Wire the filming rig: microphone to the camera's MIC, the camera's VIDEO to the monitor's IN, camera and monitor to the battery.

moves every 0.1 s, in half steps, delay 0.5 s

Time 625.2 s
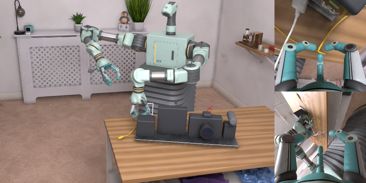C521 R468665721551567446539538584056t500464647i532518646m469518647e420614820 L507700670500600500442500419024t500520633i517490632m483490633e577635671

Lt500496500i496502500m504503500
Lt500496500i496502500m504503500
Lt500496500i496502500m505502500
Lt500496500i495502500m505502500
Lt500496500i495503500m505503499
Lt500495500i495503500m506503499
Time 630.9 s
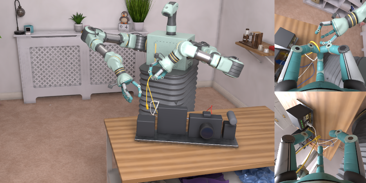C521 R500678684546574452537533587056t500464647i532518646m469518647e431605762 L524644677430571508444438556000t500506633i505495633m493496635e631625669

hold
hold
hold
hold
hold
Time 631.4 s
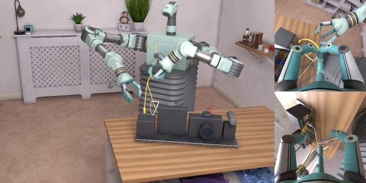C521 R500678685546574452537533587056t500464647i532518646m469518647e431605762 L524644677430571508444438556000t500506633i505495633m493496635e631625669

hold
hold
hold
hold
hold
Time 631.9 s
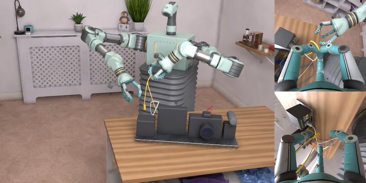C521 R500678685546574452537533587056t500464647i532518646m469518647e431605762 L524644677430571508444438556000t500506633i505495633m493496635e631625669

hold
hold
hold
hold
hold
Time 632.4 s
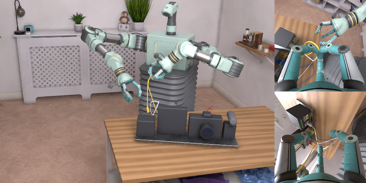C521 R500678685546574452537533587056t500464647i532518646m469518647e431605762 L524644677430571508444438556000t500506633i505495633m493496635e631625669

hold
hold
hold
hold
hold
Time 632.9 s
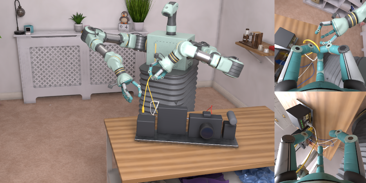C521 R500678685546574452537533587056t500464647i532518646m469518647e431605762 L524644677430571508444438556000t500506633i505495633m493496635e631625669

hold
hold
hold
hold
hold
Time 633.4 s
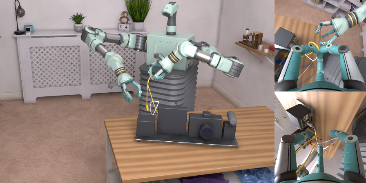C521 R500678685546574452537533587056t500464647i532518646m469518647e431605762 L524644677430571508444438556000t500506633i505495633m493496635e631625669

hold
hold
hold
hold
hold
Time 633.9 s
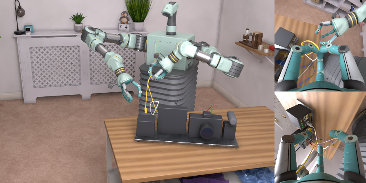C521 R500678685546574452537533587056t500464647i532518646m469518647e431605762 L524644677430571508444438556000t500506633i505495632m493496635e631625669

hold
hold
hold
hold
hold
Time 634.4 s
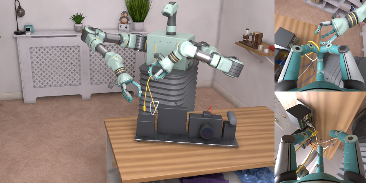C521 R500678685546574452537533587056t500464647i532518646m469518647e431605762 L524644677430571508444438556000t500506633i505495632m493496635e631625669

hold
L500498509496506500500
L502498517492514502500
L503498534486528503500
L505496547479538503500
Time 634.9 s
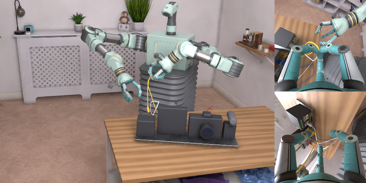C521 R500678685546574452537533587056t500464647i532518646m469518647e431605762 L524644677430571508444438556000t500506633i505495632m493496635e631625669

L505496547479538503500
L503496538483532502500
hold
L502498513496510500500
hold
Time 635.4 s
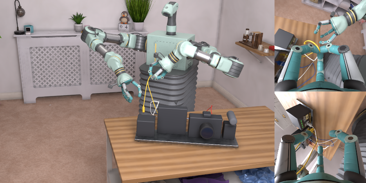C521 R500678685546574452537533587056t500464647i532518646m469518647e431605762 L524644680430571511450441563000t500506633i505495632m493496635e631625669

hold
hold
hold
hold
hold
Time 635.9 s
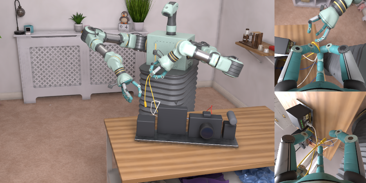C521 R500678685546574452537533587056t500464647i532518646m469518647e431605762 L524644686432571516462447576000t500506633i505495632m493496635e631625669

hold
hold
hold
hold
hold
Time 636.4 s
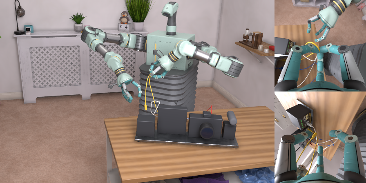C521 R500678685546574452537533587056t500464647i532518646m469518647e431605762 L524644686432571516462447576000t500506633i505495632m493496635e631625669

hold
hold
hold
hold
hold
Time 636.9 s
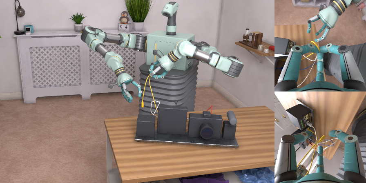C521 R500678685546574452537533587056t500464647i532518646m469518647e431605762 L524644686432571516462446576000t500506633i505495632m493496635e631625669

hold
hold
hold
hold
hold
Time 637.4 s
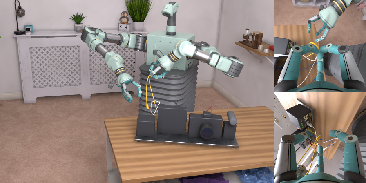C521 R500678685546574452537533587056t500464647i532518646m469518647e431605762 L524644686432571516462446576000t500506633i505495632m493496635e631625669

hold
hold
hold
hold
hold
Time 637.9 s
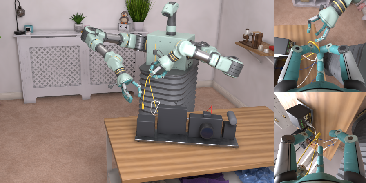C521 R500678685546574452537533587056t500464647i532518646m469518647e431605762 L524644686432571516462446576000t500506633i505495632m493496635e631625669

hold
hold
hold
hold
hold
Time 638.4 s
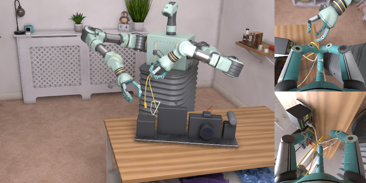C521 R500678685546574452537533587056t500464647i532518646m469518647e431605762 L524644686432571516462446576000t500506633i505495632m493496635e631625669

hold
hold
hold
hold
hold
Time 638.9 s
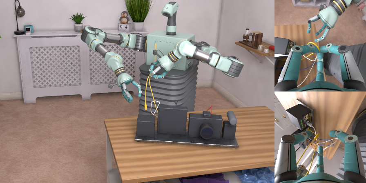C521 R500678685546574452537533587056t500464647i532518646m469518647e431605762 L524644686432571516462446576000t500506633i505495632m493496635e631625669

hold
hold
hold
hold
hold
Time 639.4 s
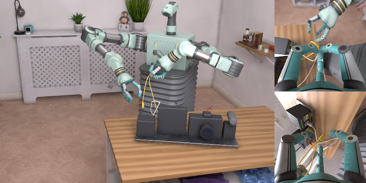C521 R500678685546574452537533587056t500464647i532518646m469518647e431605762 L524644686432571516462446576000t500506633i505495632m493496635e631625669

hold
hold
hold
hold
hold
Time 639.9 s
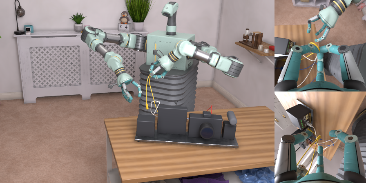C521 R500678685546574452537533587056t500464647i532518646m469518647e431605762 L524644686432571516462446576000t500506633i505495632m493496635e631625669

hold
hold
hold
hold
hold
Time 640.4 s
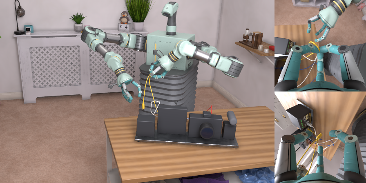C521 R500678685546574452537533587056t500464647i532518646m469518647e431605762 L524644686432571516462446576000t500506633i505495632m493496635e631625669

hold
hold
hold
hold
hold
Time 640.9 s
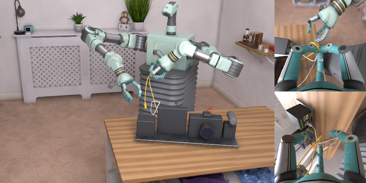C521 R500678685546574452537533587056t500464647i532518646m469518647e431605762 L524644686432571516462446576000t500506633i505495632m493496635e631625669

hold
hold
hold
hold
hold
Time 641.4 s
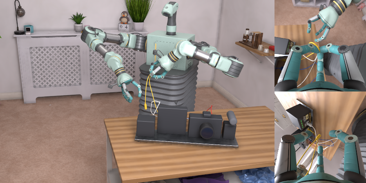C521 R500678685546574452537533587056t500464647i532518646m469518647e431605762 L524644686432571516462446576000t500506633i505495632m493496635e631625669

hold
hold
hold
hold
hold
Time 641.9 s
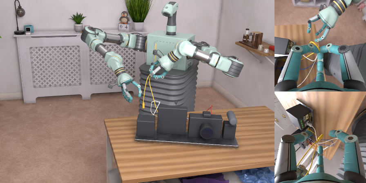C521 R500678685546574452537533587056t500464647i532518646m469518647e431605762 L524644686432571516462446576000t500506633i505495632m493496635e631625669

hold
R513502500504498500500t500503500i498499500m502499500
R527506496512496501500t500505500i491495500m504497500
R547512490521492503500t500505500
R560518486527490505500t500505500i496498500m504497500
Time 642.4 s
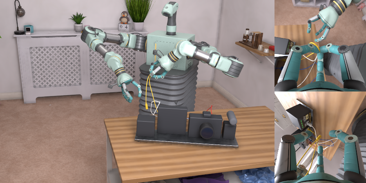C521 R500678685546574452537533587056t500464647i532518646m469518647e431605762 L524644686432571516462446576000t500506633i505495632m493496635e631625669

R567522482531490505500t500505500i497499500m504498500
R568524480529490504500m504498500e563510415
R562524476526492503500t500506498i492495497m508496497
R552522474519492502500t500501500i499500500m502499500
R538518477514494502500i501501501
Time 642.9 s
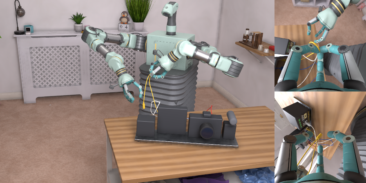C521 R504679684547578458534528590044t500469647i525514646m472516647e435604756 L524644686432571516462447576000t500506633i505495632m493496635e631625669

R526514480t500498501
R514506488504498500500
Ri501500500 L499496503
R503500501
hold
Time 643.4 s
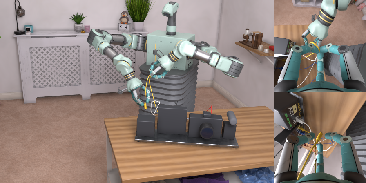C521 R516684679547585476528512595033t500475646i520512645m478513646e446607742 L525644686432571516462446576000t500506633i505495632m493496635e631625669

hold
hold
hold
hold
R497498504
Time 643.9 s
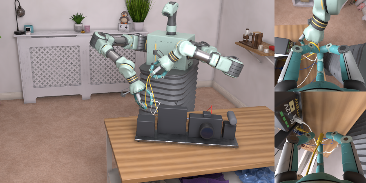C521 R518686677547586479527509596036t500474647i523513647m477513646e448608739 L525644685432571516462446576000t500506633i505495632m493496635e631625669

hold
hold
R497498504
hold
hold
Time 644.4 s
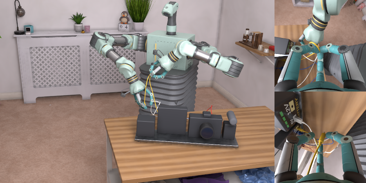C521 R519686677547585479527509596036t500474647i523513647m477513646e448608739 L525644685432571516462446576000t500506633i505495632m493496635e631625669

hold
R496494504
R492492506
R487492506
R487492506
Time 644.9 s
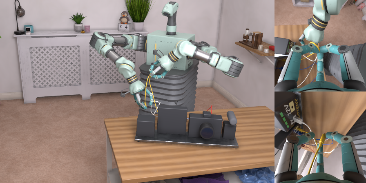C521 R518686677547585479527509596036t500474647i523513647m477513646e448609740 L525644685432571516462446576000t500506633i505495632m493496635e631625669

R490494507
hold
hold
hold
hold
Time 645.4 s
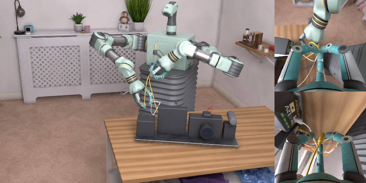C521 R517685678547585479527509596036t500474647i523513647m477513646e447608741 L525644685432571516462446576000t500506633i505495632m493496635e631625669

hold
hold
hold
hold
hold
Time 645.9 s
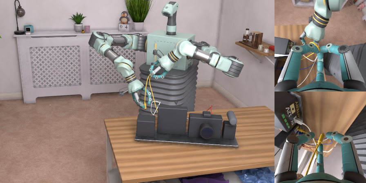C521 R516685678547585479527509596036t500474647i523513647m477513646e446608741 L525644685432571516462446576000t500506633i505495632m493496635e631625669

hold
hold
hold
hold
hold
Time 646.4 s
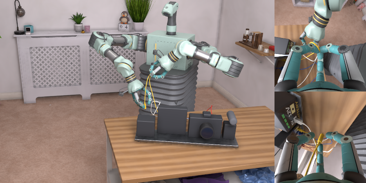C521 R516685678547585479527509596036t500474647i523513647m477513646e446608741 L525644685432571516462446576000t500506633i505495632m493496635e631625669

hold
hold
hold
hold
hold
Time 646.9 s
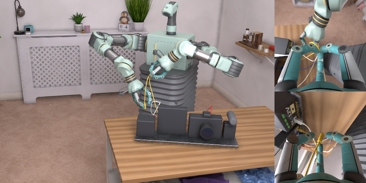C521 R516685678547585479527509596036t500474647i523513647m477513646e446608741 L525644685432571516462446576000t500506633i505495632m493496635e631625669

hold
R503498501499500498500t500505500i496498500m504498500
R503498501500500496500
Rt500505500i496498500m504498500
Rt500505500i496497500m504497500
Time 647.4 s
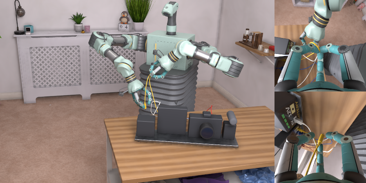C521 R516685678547585479527509596036t500474647i523513647m477513646e446608741 L525644685432571516462446576000t500506633i505495632m493496635e631625669

Rt500505500i496497500m504497500
Rt500505500i496497500m504497500
R502498504t500505500i495498500m504498500
Rt500505500i495498500m504498500
Rt500505500i495498500m504498500
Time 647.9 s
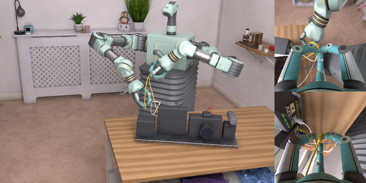C521 R516685678549585479527508596027t500479647i519511647m481511647e446610741 L525644685432571516462446576000t500506633i505495632m493496635e631625669

Rt500505500i495497500m505497500
Rt500503499i496497498m504498498
Rt500508495i489493493m511494493
Rt500513492i483490488m517490488
Rt500515491i481489487m518489488
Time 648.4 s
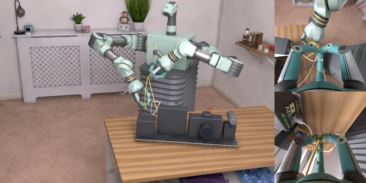C521 R516685678549585479527508596013t500487647i513508647m487508647e446610741 L525644685432571516462446576000t500506633i505495632m493496635e631625669

Rt500514492i482490488m517490489
hold
hold
R499498503496502500500 L500500500t500486488i482512482m521512478
R498498501492506497500 L500502496t500498494i494506491m509505488
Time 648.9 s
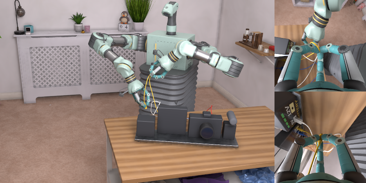C521 R516685678549585479527508596008t500489646i511506646m489506646e446610741 L525644685432571516462446576000t500506633i505495632m493496635e631625669

R497498499487510497500 L501504488t500511499i508497499m494496496
R499498498484512495500e494490510 L502506486t500515501i514494501m489493499
R499498498479516493500 L504508480t500516502i516492503m487491500
R499498498475518490500e488486517 L505510473t500508501i514494503m488492502
R500498500472520489500e484502517 L505510464498498496500t500502500i504498501m496497501
R501498502472520489500e469532524 L505510455497496495500t500499500m500500501
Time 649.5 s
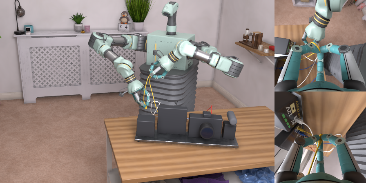C521 R516685678549584475529511595007t500490646i510506646m489506646e445609742 L525645685432571516462446576001t500509630i505495629m492497632e631625669

R503500501472520489500 L507512441496494488500i498501500m502501500
R503500501472520489500 L507514428496492482500
R501498497472520489500 L508512418495490476500
R498496496475518490500 L509512415496490473500
R498496496479516493500 L508508422495490476500
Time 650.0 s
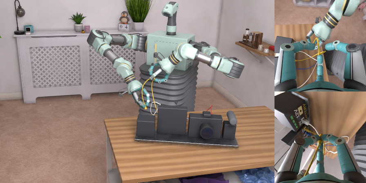C521 R516685676549576457541523588007t500490646i510506646m489506646e442607746 L525647679432572516461447576031t500523633i521488633m480488633e632626669

R499496498484512495500 L507508434496490478500
R500498500489508496500 L506504457
L505500478
hold
hold
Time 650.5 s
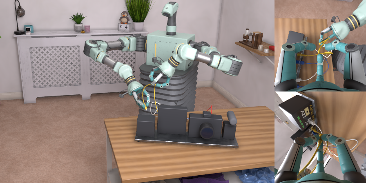C521 R516685675547564439553534577007t500490646i510506646m489506646e435626752 L527650663442581510450455574029t500522632i519489633m481489633e628621668

hold
hold
hold
hold
hold
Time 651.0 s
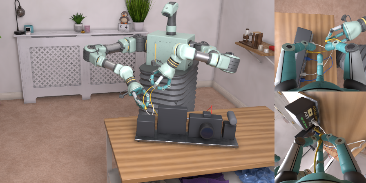C521 R516685675546560435556537574007t500490646i510506646m489506646e434632754 L528651657447585507445460573029t500522632i519489633m481489633e625619668

hold
hold
R500498500495500507500 L501502484497498495500t500496500i495503500m504503500
R502500499489498514500 L505506464497494490500
R501504497483496524500 L507512437494490483500t500496500m504503500
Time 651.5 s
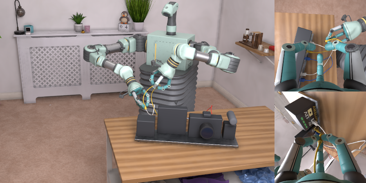C521 R516685675546560435556537574007t500490646i510506646m489506646e434632754 L528651657447585507445460573029t500522632i519489633m481489633e626619668

R500508496478494531500 L509518415493488477500t500501500i499501499m501501499
R501510493472492538500 L510524390489484470500t500497498i494504496m506503496
R501512493467490545500 L513528373489482465500t500498500i499500500m501500500
R500514491462490550500 L514532361486480462500t500497499i495503498m505503498
R500516491460490553500 L515536359486480462500t500499501i502499502m498499502
R500516491460490553500 L515548368487480464500t500500501
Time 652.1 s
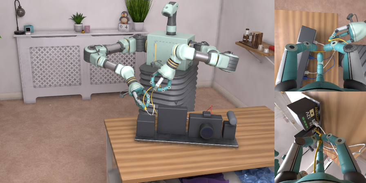C521 R516686674541560431551547572007t500490646i510506646m489506646e435633753 L529653649453588503440465572019t500518632i515491633m485492633e622617667

R502514490460490555500 L514560384489482468500
R502514490460490555500 L512582412489484474500
R500516491460488555500 L508604436489488478500
R500516491460488553500 L506626462493492486500
R500518491460488553500 L505640482495496489500
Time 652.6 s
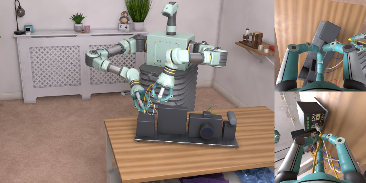C521 R515689672528553420526576559007t500490646i510506646m489506646e438640749 L532660622476597492425486565014t500516632i512493632m487493632e604611667

R501518488460490551500 L503642496
R499518485464490549500e524530486 L502638504496498497500
R500520482467492545500e523524484 L501624506496498497500
R498520479470492539500 L502606508
R498520479476494532500 L502582508
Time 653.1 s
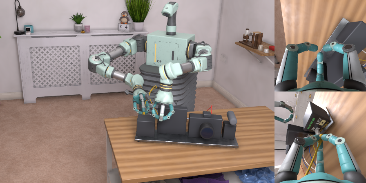C521 R514692669517538409490592537007t500490646i510506646m489506646e442648746 L534681609490599486420500559016t500516633i514492633m486492633e590620667

R498518479481494525500 L502560508
R499516480487496518500 L500540509
R499512485491498513500 L500528509
R499506489
hold
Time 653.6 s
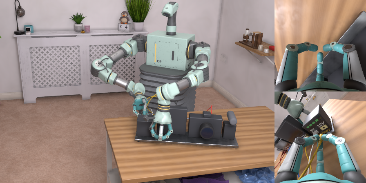C521 R514696665514522403461591515007t500490646i510506646m489506646e447653744 L534705609493599485419503558016t500516633i514492633m486492633e588634668

R500498500498500501500
hold
hold
hold
hold
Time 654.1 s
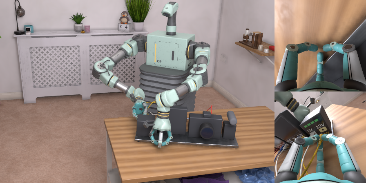C521 R514699662513517402452587509007t500490646i510506646m489506646e449655742 L534711610493599484419503558016t500516633i514492633m486492633e587638668

hold
L503496505
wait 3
R498500492496500502500 L503496505t500496500i496502500m504502500
R496500482492502502500 Lt500495500
R496502478488504504500 L502496508t500495500i495503500m504503500
